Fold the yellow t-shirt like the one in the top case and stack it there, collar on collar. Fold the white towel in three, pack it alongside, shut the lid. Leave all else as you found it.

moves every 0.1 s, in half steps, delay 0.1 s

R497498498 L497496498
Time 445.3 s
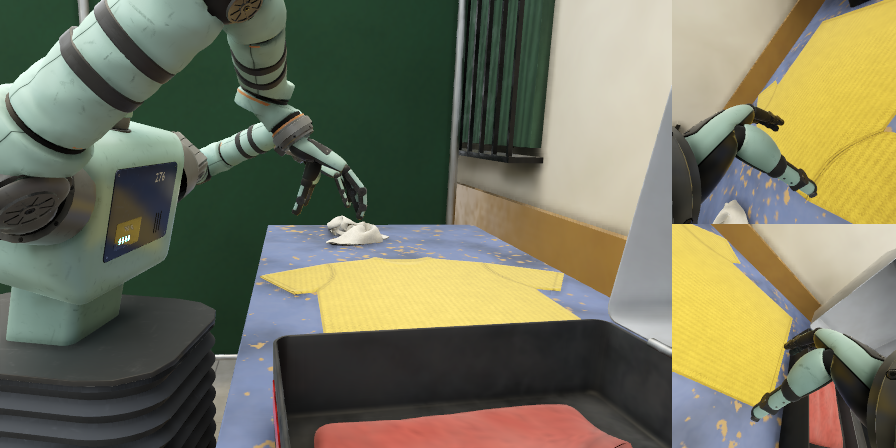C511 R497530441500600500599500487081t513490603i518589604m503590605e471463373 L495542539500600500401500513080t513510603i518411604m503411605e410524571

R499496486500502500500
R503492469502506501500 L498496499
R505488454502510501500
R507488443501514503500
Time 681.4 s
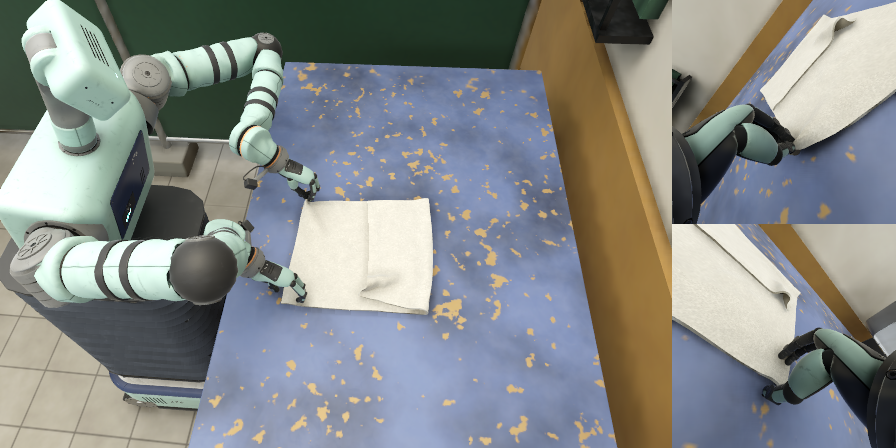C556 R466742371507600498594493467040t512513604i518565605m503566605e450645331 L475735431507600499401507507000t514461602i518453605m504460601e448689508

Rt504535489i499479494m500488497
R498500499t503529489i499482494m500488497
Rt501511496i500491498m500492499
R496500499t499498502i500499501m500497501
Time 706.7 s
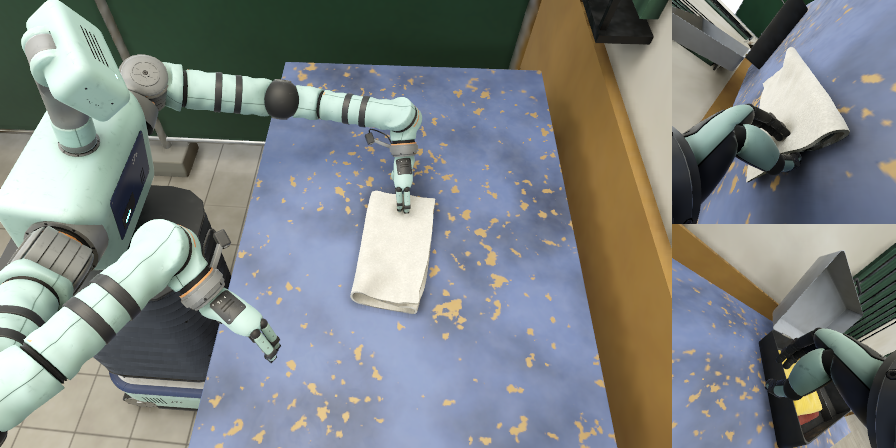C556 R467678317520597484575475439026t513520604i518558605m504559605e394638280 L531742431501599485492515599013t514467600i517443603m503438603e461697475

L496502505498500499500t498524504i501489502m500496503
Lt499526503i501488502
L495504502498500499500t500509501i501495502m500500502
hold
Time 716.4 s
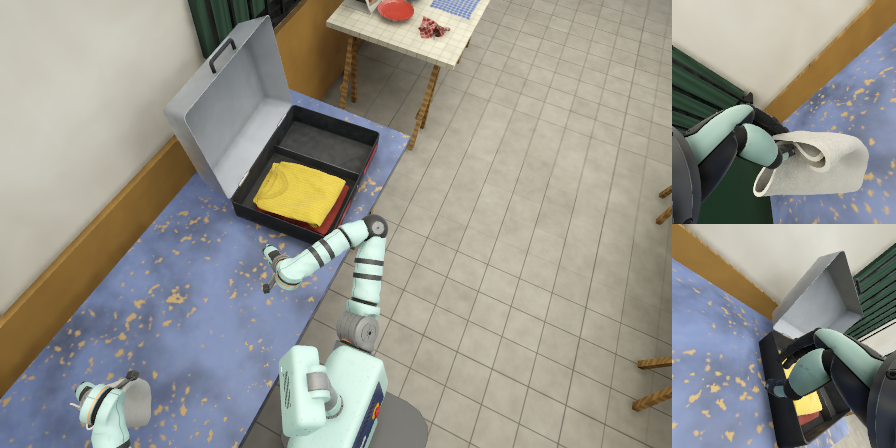C560 R454819401487597522452475584026t513520604i518558605m504559605e536779409 L361788289497600500596502471001t511464602i518451605m507449606e408781221

L498490468500478500500
L498490470500478498500
L498490470500478498500t507470482
L498494472498480500500
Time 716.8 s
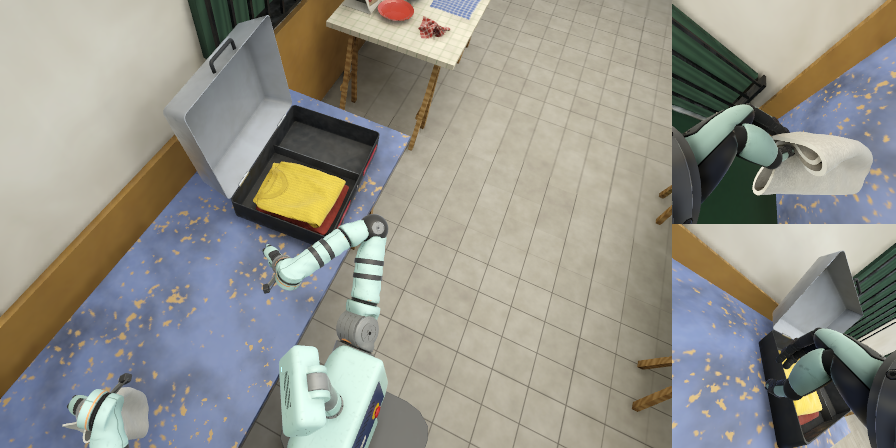C560 R454819401487597522452475584026t513520604i518558605m504559605e536779409 L360786282499600500599501488001t511464602i518451605m507449606e410778219

L498494472498482500500
L500494474500482500500
L500496476500482500500m497517491
L498496478500484498500t507470481
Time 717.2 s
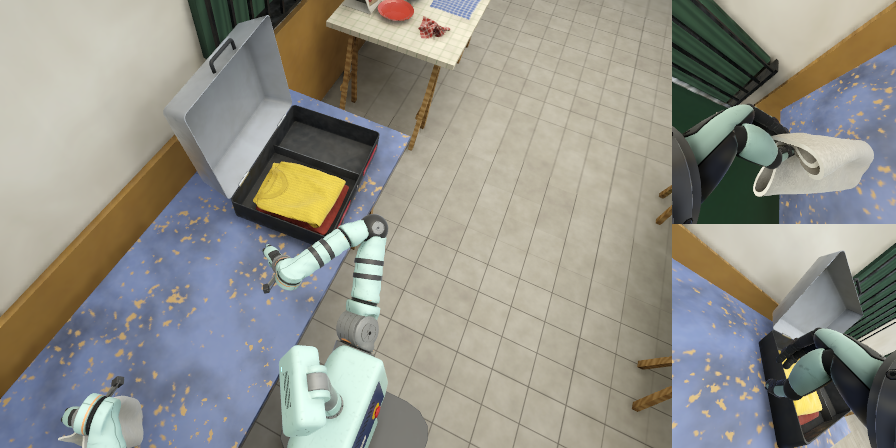C560 R454819401487597522452475584026t513520604i518558605m504559605e536779409 L359786276499600499600501503001t511464602i518452605m507449607e411777217

L498496480500486498500
L502496488500490500500
hold
L502496498
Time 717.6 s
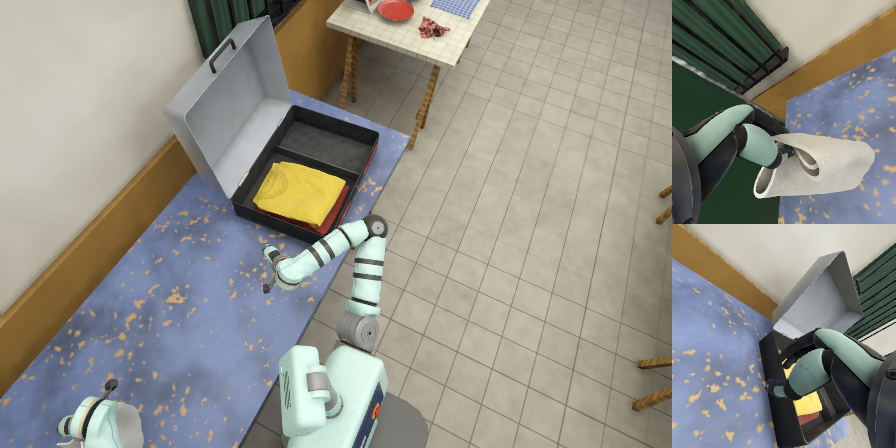C560 R454819401487597522452475584026t513520604i518558605m504559605e536779409 L358786273500600499599500512001t510464602i518452605m507449607e412776216

L502496498
hold
hold
hold
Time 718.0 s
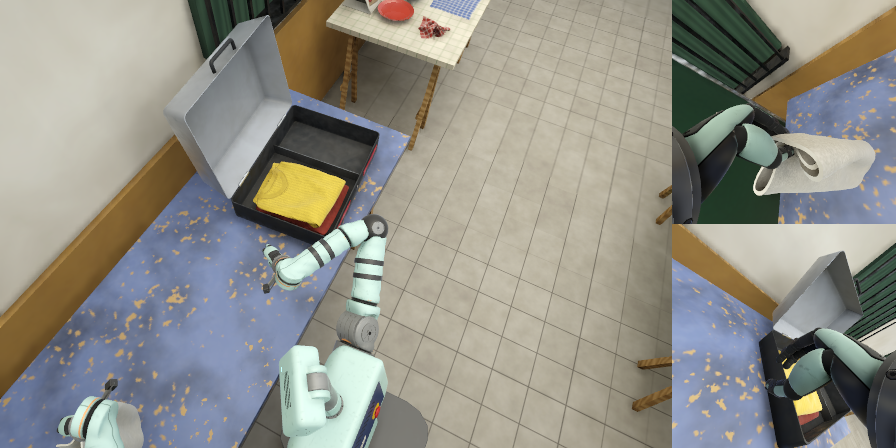C560 R454819401487597522452475584026t513520604i518558605m504559605e536779409 L358786273500600499599500512001t510464602i518452605m507449607e412776216

hold
hold
hold
hold
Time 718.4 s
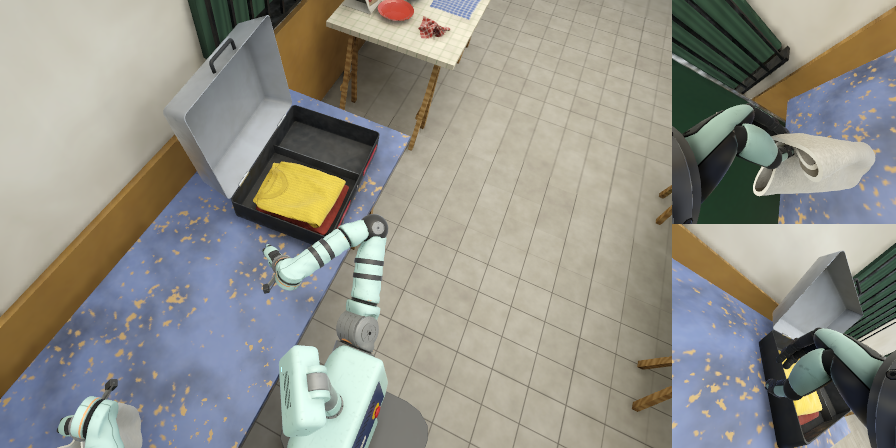C560 R454819401487597522452475584026t513520604i518558605m504559605e536779409 L358786273500600499599500512001t510464602i518452605m507449607e412776216

hold
hold
hold
hold
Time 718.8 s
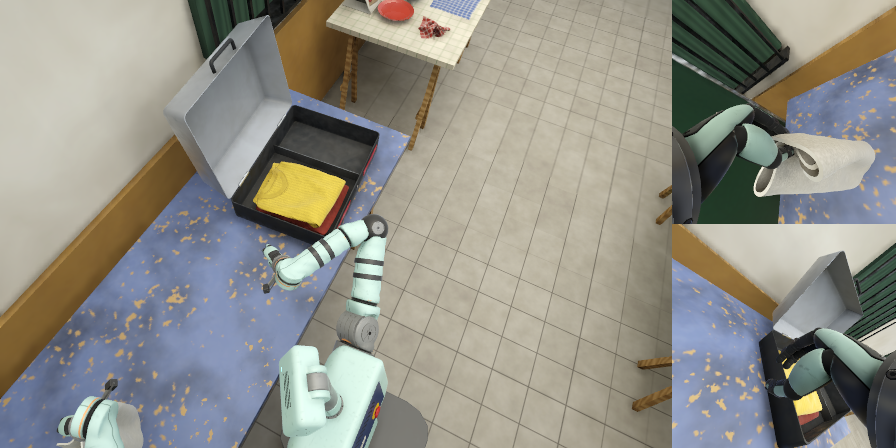C560 R454819401487597522452475584026t513520604i518558605m504559605e536779409 L358786273500600499599500512001t510464602i518452605m507449607e412776216

hold
hold
hold
hold
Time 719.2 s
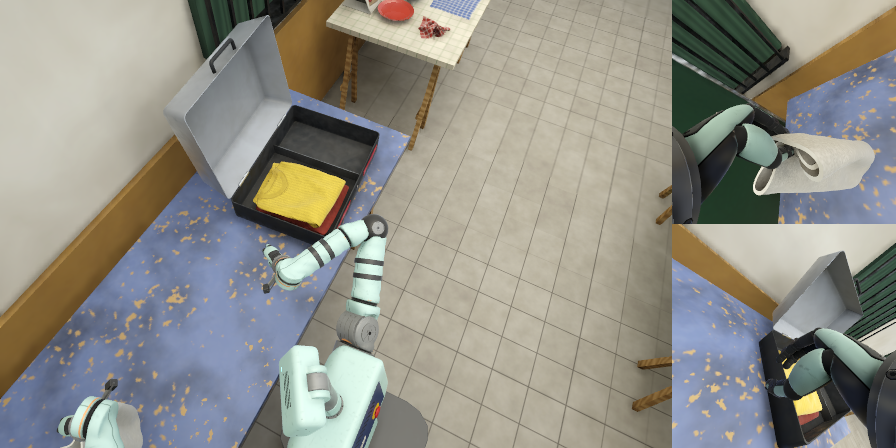C560 R454819401487597522452475584026t513520604i518558605m504559605e536779409 L358786273500600499599500512001t510464602i518452605m507449607e412776216

hold
hold
hold
hold
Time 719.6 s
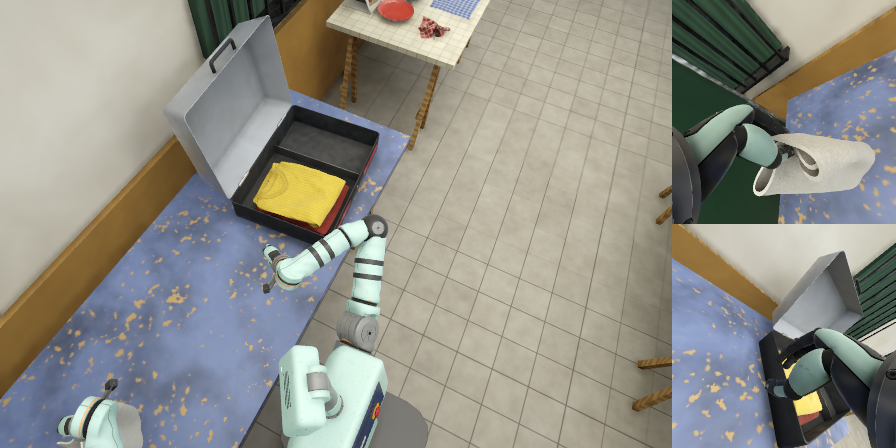C560 R454819401487597522452475584026t513520604i518558605m504559605e536779409 L358786273500600499599500512001t510464602i518452605m507449607e412776216

B500496500
B499489500
B498479500
B497470500
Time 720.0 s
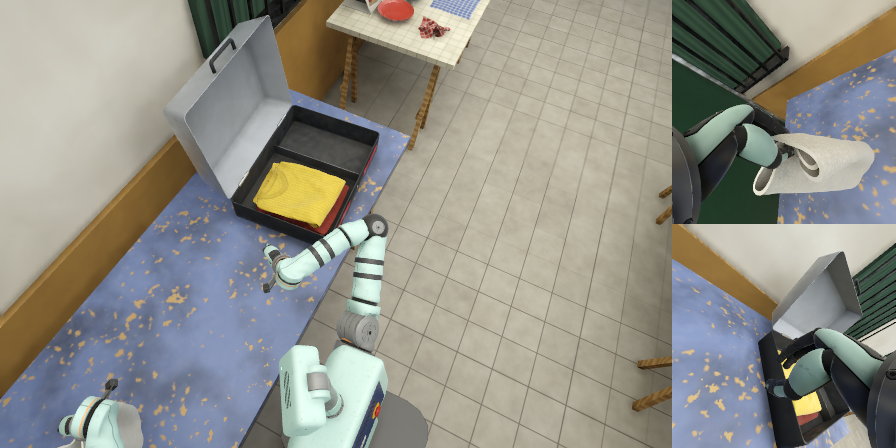C560 R455819403488597522452474584026t513520604i518558605m504559605e539779414 L359786275500600499599500512001t510464602i518452605m507449607e414776221

B496461500
B495453500
B495447500
B495442499
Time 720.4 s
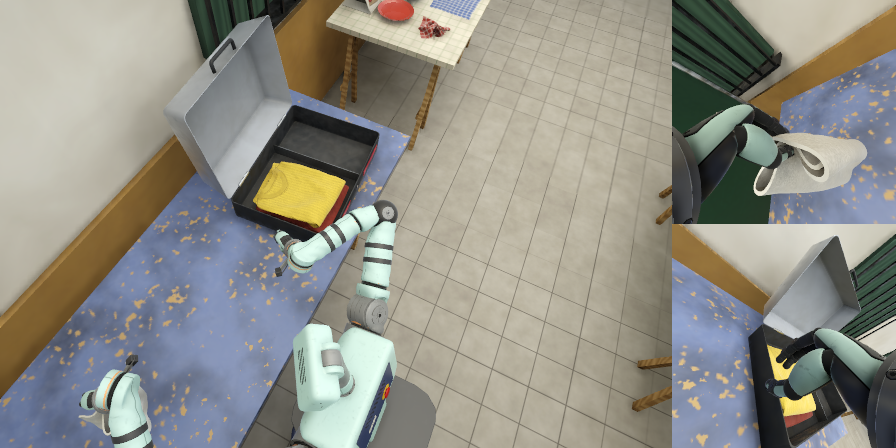C560 R466819420487597522452475584026t513520604i518558605m504559605e550779431 L370786292500600499599500512001t510464602i518452605m507449607e425776238

B494438499
B493435500
B493433500
B494433499
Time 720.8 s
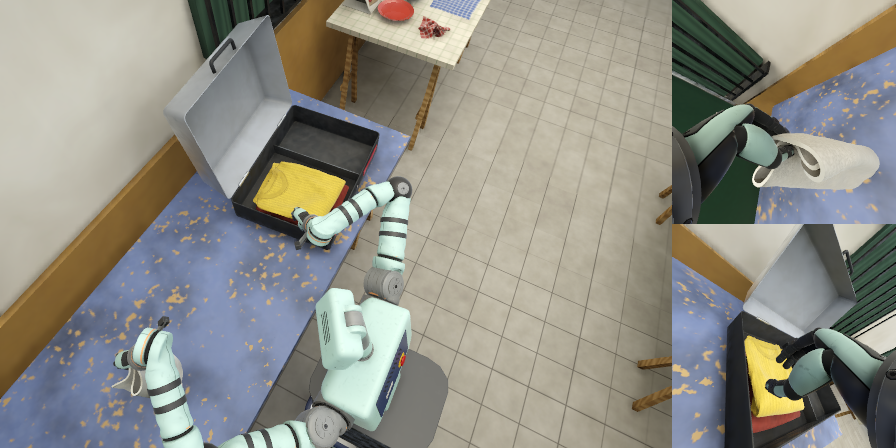C560 R480819444487597522452475584026t513520604i518558605m504559605e564779455 L384786316500600499599500512001t510464602i518452605m507449607e440776262

B494434499
B494437500
B494441500
B495447499
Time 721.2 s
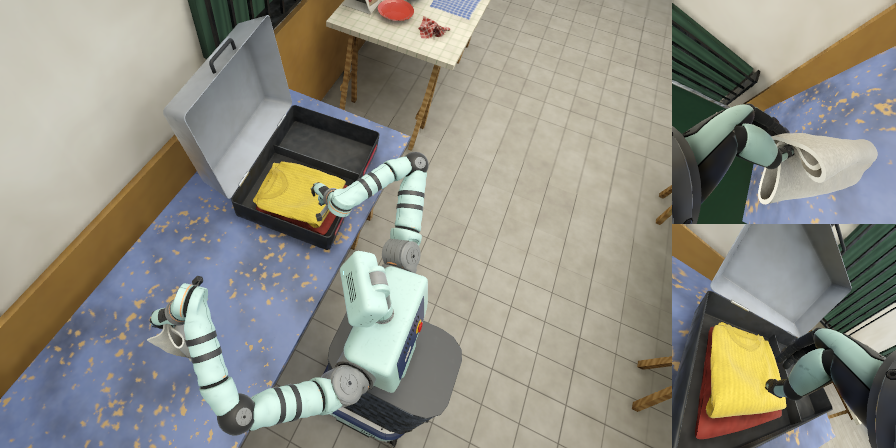C560 R495820470487597522452475584026t513520604i518558605m504559605e579779480 L399786342500600499599500512001t510464602i518452605m507449607e454776287

B495453499
B496461500
B497469500
B498478500
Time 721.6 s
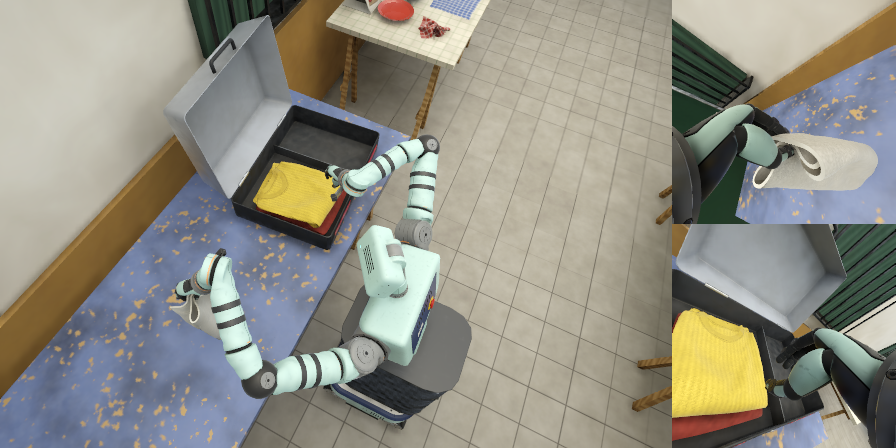C560 R506820486487597522452475584026t513520604i518558605m504559605e588779495 L410785359500600499599501511001t510464602i518452605m507449607e463776302

B499487500
hold
hold
hold
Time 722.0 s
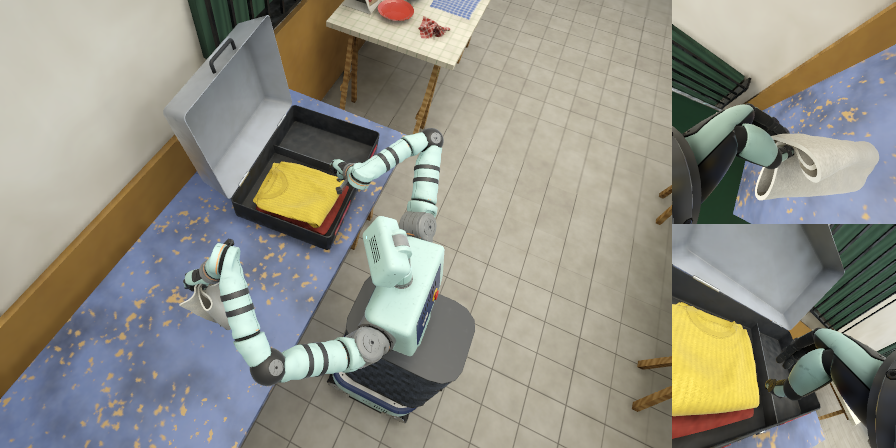C560 R508820490487597522452475584026t513520604i518558605m504559605e590779498 L412786363500600499599500511001t510464602i518452605m507449607e465776305

hold
hold
hold
hold
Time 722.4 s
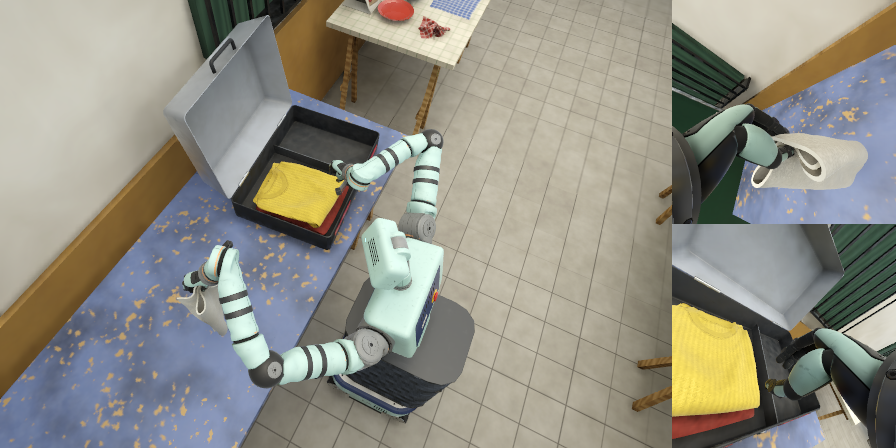C560 R508819490487597522452475584026t513520604i518558605m504559605e590779498 L412786362500600499599500511001t510464602i518452605m507449607e465776305

hold
hold
hold
hold
